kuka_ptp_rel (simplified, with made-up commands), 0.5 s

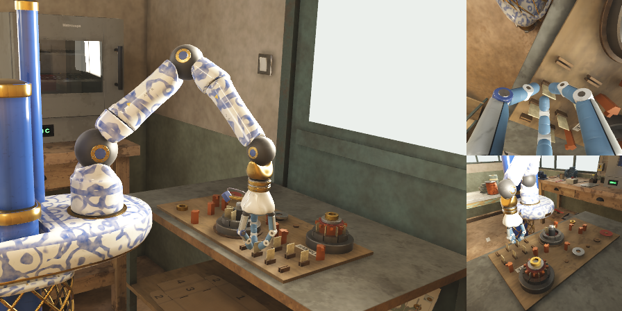R joints 13 41 -43 109 39 46 -76, 366 -317 50, 0 0 -100, 100 -2 0, 18, tips 0 -18 146, 15 9 147, -14 8 146. Torso joints 531. Base. Camera -486 -1284 583, 60 76 -23, 79 -61 5

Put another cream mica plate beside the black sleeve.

GRIP(0.0)
SET_index({index_x -9.0, index_y -4.4, index_z -4.6})
SET_middle({middle_x 7.7, middle_y -4.5, middle_z -3.5})
